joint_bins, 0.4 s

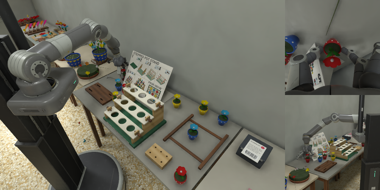R joints -65 82 24 52 -58 62 -5, 278 682 61, 16 -2 -99, 9 100 0, 55, tips 0 -41 176, 30 123 158, 0 38 178, -30 123 158. Torso joints 927. Base. Camera 583 -584 856, -9 77 -63, 100 7 -6

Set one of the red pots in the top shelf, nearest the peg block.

128 127 128 129 128 128 128 66 128 131 128 128 121 134 128 125 128 128 121 134 128 128 128 128
